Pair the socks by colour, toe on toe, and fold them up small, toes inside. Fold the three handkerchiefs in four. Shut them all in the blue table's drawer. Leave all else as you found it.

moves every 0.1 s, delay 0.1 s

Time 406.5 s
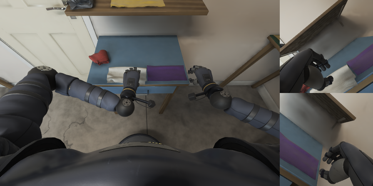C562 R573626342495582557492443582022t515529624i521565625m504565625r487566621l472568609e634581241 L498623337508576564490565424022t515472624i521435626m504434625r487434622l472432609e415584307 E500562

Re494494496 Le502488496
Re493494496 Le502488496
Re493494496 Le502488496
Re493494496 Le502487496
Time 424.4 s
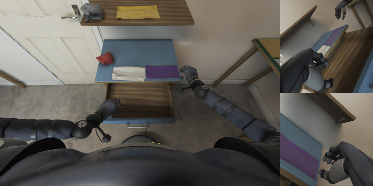C562 R573648365495582557492443582022t515529624i521565625m504565625r487566621l472568609e620602252 L466649305517594529444534425034t515478625i521428625m504428625r488428622l473426609e371578260 E500562

L474484525495513503500
L476485523495513503500
L478486522495512502500
L482488519496510502500
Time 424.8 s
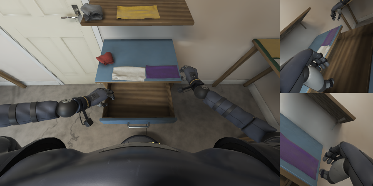C562 R573648365495582557492443582022t515529624i521565625m504565625r487566621l472568609e620602253 L455642315518597519429526435034t515478625i521428625m504428625r488428622l473426609e367562259 E500562

L486490516497507501500
L489491513497506501500
Re500500499 L490492512497507501500e504473517
Re500500499 L489493511498505502500e505474516
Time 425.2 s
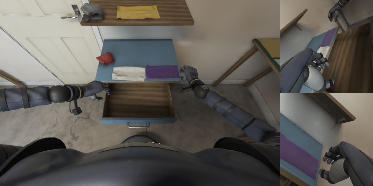C562 R573648365495582557492443582022t515529624i521565625m504565625r487566621l472568609e620602252 L450639320518598513422522442034t515478625i521428625m504428625r488428622l473426609e367551265 E500562

L493496507e504484510
Le500494502
L500500499500500500500
hold
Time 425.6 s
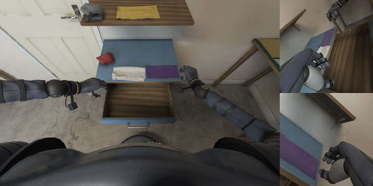C562 R573648365495582557492443582022t515529624i521565625m504565625r487566621l472568609e620602252 L448638322517598512420521443034t515478625i521428625m504428625r488428622l473426609e368547267 E500562

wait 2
R500500499
R500500497 B502500500
R500500496 B504500500
R500500495 B506500500
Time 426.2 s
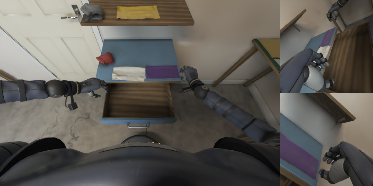C562 R572648364495582557492443582022t515529624i521565625m504565625r487566621l472568609e620602252 L448638322517598512420521443034t515478625i521428625m504428625r488428622l473426609e368548268 E500562

R500501494 B507500500
R500501493 B508500500
R500500491 B508500500
R500499489 B509500500
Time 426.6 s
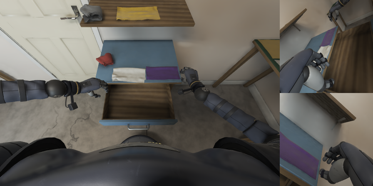C562 R572648361495582557492443582022t515529624i521565625m504565625r487566621l472568609e621602249 L448638322517598512420521443034t515478625i521428625m504428625r488428622l473426609e368548267 E500562

R500500489 B511500500
R500500488 B513500500
R500501488 B513500500
R500501487 B514500500
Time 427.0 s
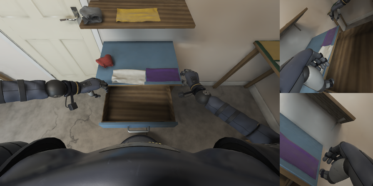C562 R573648356495582557492443582022t515529624i521565625m504565625r487566621l472568609e622601246 L448638322517598512420521443034t515478625i521428625m504428625r488428622l473426609e368548268 E500562

R500500485 B514500500
R500499484e506493491 B515500500
R500500484 B516500499
R500501484 B516500499
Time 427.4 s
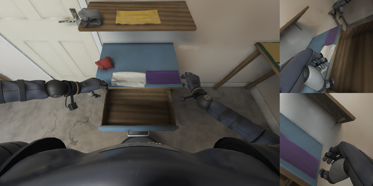C562 R572648349495582557492443581022t515529624i521565625m504565625r487566621l472568609e624599242 L448638322517598512420521443034t515478625i521428625m504428625r488428622l473426609e368548268 E500562

R500501485 B516500500
R500500483 B517500500
R500499483 B517500500
R500500483 B517500500
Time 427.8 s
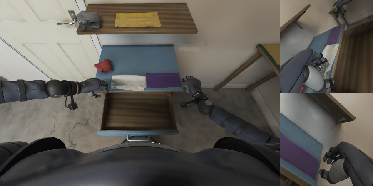C562 R573648342495582557492443582022t515529624i521565625m504565625r487566621l472568609e626597236 L448638322517598512420521443034t515478625i521428625m504428625r488428622l473426609e368548268 E500562

R501500484 B517500500
R500500484 B517500500
R500500484 B516500500
R500500484 B515500500
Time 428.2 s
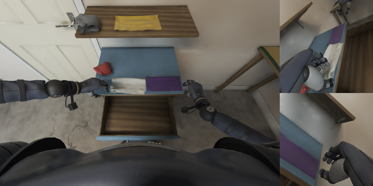C562 R573648335495582557492443582022t515529624i521565625m504565625r487566621l472568609e627594231 L448638322517598512420521443034t515478625i521428625m504428625r488428622l473426609e368547268 E500562

R500500485e504492493 B515500500
R500500486 B514500500
R500501486 B514500500
R500500487 B513500500
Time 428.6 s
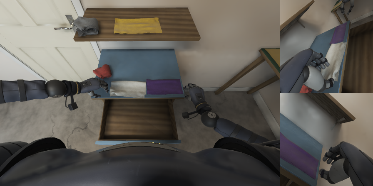C562 R573649328495582557492443582022t515529624i521565625m504565625r487566621l472568609e628591226 L448638322517598512420521443034t515478625i521428625m504428625r488428622l473426609e368548267 E500562

R500499488 B512500500
R500500489 B510500500
R500500490 B510500500
R500500492 B509500500
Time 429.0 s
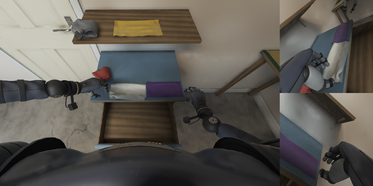C562 R573648323495582557492443582022t515529624i521565625m504565625r487566621l472568609e629589224 L448638322517598512420521443034t515478625i521428625m504428625r488428622l473426609e368548268 E500562

R500500493 B507500500
R500500494 B506500500
R500500494 B505500499
R500500496 B503500500
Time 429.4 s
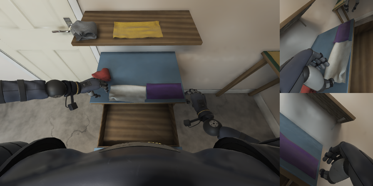C562 R573648320495582557492443582022t515529624i521565625m504565625r487566621l472568609e629588222 L448638322517598512420521443034t515478625i521428625m504428625r488428622l473426609e368548267 E500562

B502500500
hold
hold
hold
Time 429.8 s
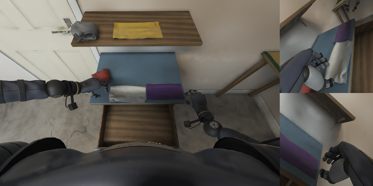C562 R573648320495582557492443582022t515529624i521565625m504565625r487566621l472568609e629588222 L448638322517598512420521443034t515478625i521428625m504428625r488428622l473426609e368548267 E500562

R496500504497494499500t500494500i500506500m500506500r500506500l500506500
R491500508495488497500t500488500i500512500m500512500r500512500l500512500
R490501510494485497500
R490501510493485497500
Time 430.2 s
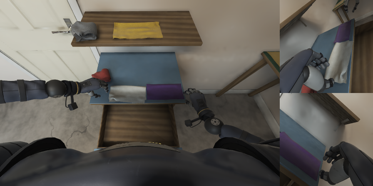C562 R570649322491585552481447583038t515521624i521573625m504574625r487575621l472576610e632585228 L448638322517598512420521443034t515478625i521428625m504428625r488428622l473426609e368548267 E500562

R490500510493485497500
R490500510494485497500
R490500509494485497500
R491500509494486497500
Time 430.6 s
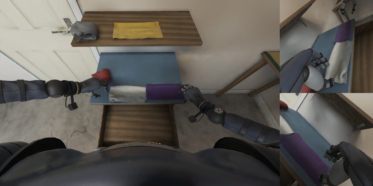C562 R565649326485590541460457581045t515517624i521577625m504577625r487578621l472579609e635579239 L448638322517598512420521443034t515478625i521428625m504428625r488428622l473426609e368548267 E500562

R491500509494487497500
R491500509494488497500
R492499508495489498500
R493500507496490498500
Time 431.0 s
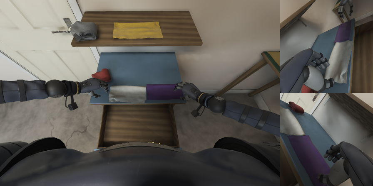C562 R561650329482594529443466575045t515517624i521577625m504577625r487578621l472579609e636574251 L448638322517598512420521443034t515478625i521428625m504428625r488428622l473426609e368548267 E500562

R493500506496490498500
R493500506496491499500
R493500507496491499500
R492501506496491498500
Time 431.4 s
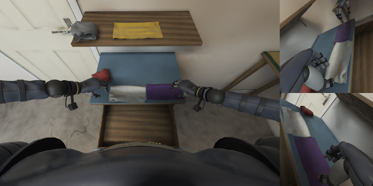C562 R558650331481596521432471567045t515517624i521577625m504577625r487578621l472579609e635567263 L448638322517598512420521443034t515478625i521428625m504428625r488428622l473426609e368548267 E500562

R493500506496491497500
R493503506497489497500
R493507507498486496500
R492509507498485495500
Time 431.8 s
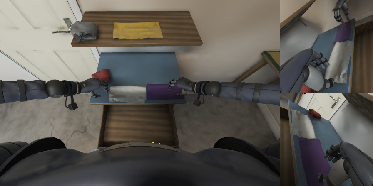C562 R555651334482597514421477557045t515517624i521577625m504577625r487578621l472579609e629557280 L448638322517598512420521443034t515478625i521428625m504428625r488428622l473426609e368548267 E500562

R492508507498485495500
R492508507498485495500
R492508507498485495500
R491508507498485495500e476495527
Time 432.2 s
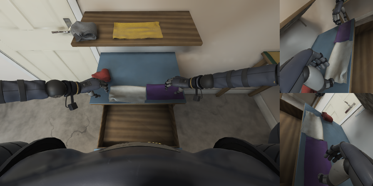C562 R552655337486599508409485537045t515517624i521577625m504577625r487578621l472579609e617549296 L448638322517598512420521443034t515478625i521428625m504428625r488428622l473426609e368548267 E500562

R491509506499485496500e479502520
R492509505498485496500e478502520
R491509506498484495500e477502520
R490508507498485495500e476505516
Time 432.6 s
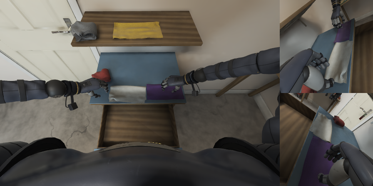C562 R548659340492600502402492515045t515517624i521577625m504577625r487578621l472579609e607550305 L448638322517598512420521443034t515478625i521428625m504428625r488428622l473426609e368547267 E500562

R491507506499486496500
R495504504500491498500
R499502501500497499500
hold
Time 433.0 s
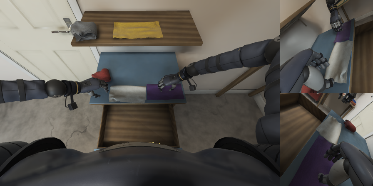C562 R545661341497600500400497499045t515517624i521577625m504577625r487578621l472579609e601551309 L448637322517598512420521443034t515478625i521428625m504428625r488428622l473426609e368547267 E500562

hold
R499505500
R499509500500500499500
R499507500
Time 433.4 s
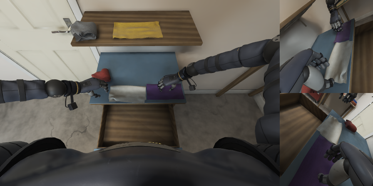C562 R545663342497600500400497499045t515517624i521577625m504577625r487578621l472579609e600552310 L448637322517598512420521443034t515478625i521428625m504428625r488428622l473426609e368547267 E500562

R500503500500500499500
hold
hold
R500502500e503506498
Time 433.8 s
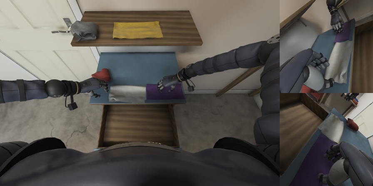C562 R545664341498600500400498499045t515517624i521577625m504577625r487578621l472579609e599552310 L448637322517598512420521443034t515478625i521428625m504428625r488428622l473426609e368547267 E500562

R500506500e504510497
R501507500e502508498
R501505500e502505498
Re503505498
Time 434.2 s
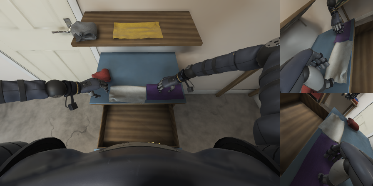C562 R545667342498600500400498499045t515517624i521577625m504577625r487578621l472579609e601556309 L448638322517598512420521443034t515478625i521428625m504428625r488428622l473426609e368548267 E500562

hold
hold
hold
Rt500504500i500497500m500496500r500496500l500497500
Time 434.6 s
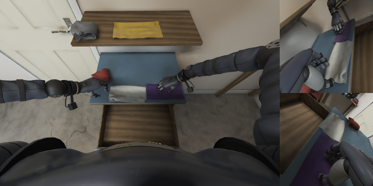C562 R545666341498600500400498499045t515517624i521577625m504577625r487578621l472579609e601556309 L448637322517598512420521443034t515478625i521428625m504428625r488428622l473426609e368547267 E500562

Rt500512500i500489500m500489500r500488500l500489500
Ri500489500m500489500r500488500l500489500
Rt500507500i500493500m500493500r500493500l501494500
Rt501503500i500499500m500499500r500496500l501496500
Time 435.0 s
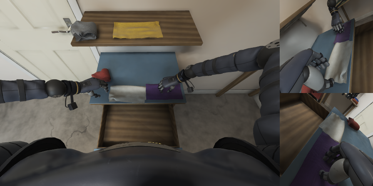C562 R545666342498600500400498499024t515527624i521566625m504566625r487566621l472569609e601556309 L448637322517598512420521443034t515478625i521428625m504428625r488428622l473426609e368547267 E500562

Ri500498500m500498500
Rt500503500i500497500m500497500
Rt500503499i500498500m500499500r500496500l500496500
Rt500508498i500496499m500498499r500495500l500495500
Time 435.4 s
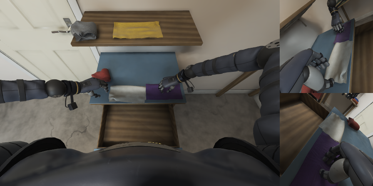C562 R545666342498600500400498499020t515529624i521564625m504564625r487564621l473566610e601556309 L448637322517598512420521443034t515478625i521428625m504428625r488428622l473426609e368547267 E500562

Rt501511497i500495498m500497499
Ri500495499
Rr500499500l500499500
Rt500502500m500499500r500499500l500499500
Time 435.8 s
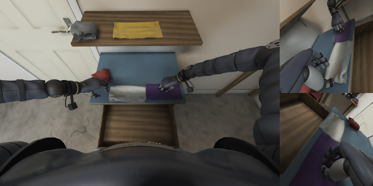C562 R545666341498600500400498499005t516540621i521559624m504561624r487559621l473561610e601556309 L448637322517598512420521443034t515478625i521428625m504428625r488428622l473426609e368547267 E500562

Rt499491503i500504501m500502501r500504500l500504500
hold
Ri500504501
R500499500
hold
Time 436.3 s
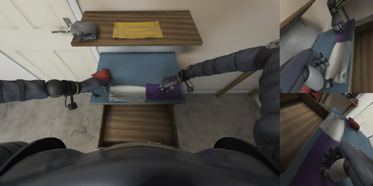C562 R545666341498600500400498499016t515531624i521563625m504563625r487563621l473565610e601556309 L448637322517598512420521443034t515478625i521428625m504428625r488428622l473426609e368547267 E500562

hold
R499499500t500498500i500502500m500502500r500502500l500502500
R498498500t500489500i500511500m500510500r500511500l500510500
R498498500t500486500i500514500m500514500r500514500l500512500e502502499
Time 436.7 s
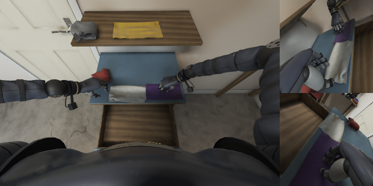C562 R545666342498600500400498499024t515528624i521566625m504566625r487567622l473569610e601556309 L448637322517598512420521443034t515478625i521428625m504428625r488428622l473426609e368547267 E500562

R498498500500500499500l500511500e503502498
hold
R498498500
hold
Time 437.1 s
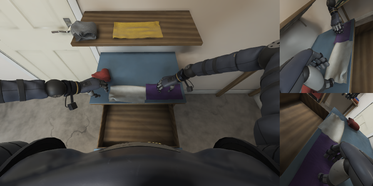C562 R544665342499600500400499499046t515517624i521577625m504578625r487578621l473579610e602556308 L448637322517598512420521443034t515478625i521428625m504428625r488428622l473426609e368547267 E500562

R498498500e503501498
R498498500e504501497
R499498499500500499500e500500500
R499498500e500499500
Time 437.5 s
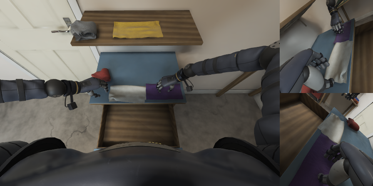C562 R543664341500600500400500499046t515516624i521577625m504578625r487578621l473580610e602556308 L448637322517598512420521443034t515478625i521428625m504428625r488428622l473426609e368547267 E500562

hold
hold
hold
R500504500
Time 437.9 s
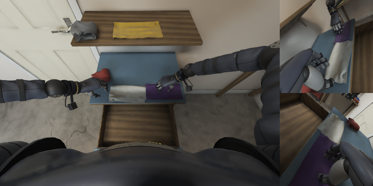C562 R543664342500600500400500499046t515516624i521577625m504578625r487578621l473580610e603556308 L448637322517598512420521443034t515478625i521428625m504428625r488428622l473426609e368547267 E500562

R500507500
R500507499e501508498
R500505500e503509497
hold
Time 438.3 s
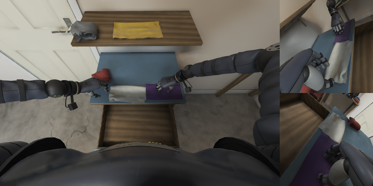C562 R543667342500600500400500499046t515516624i521577625m504577625r487578621l473580610e603559307 L448637322517598512420521443034t515478625i521428625m504428625r488428622l473426609e368547267 E500562

hold
hold
Rm500500501
Rt500505500i500497500m500496500r500496500l500498500
Ri500496500r500495500l500497500
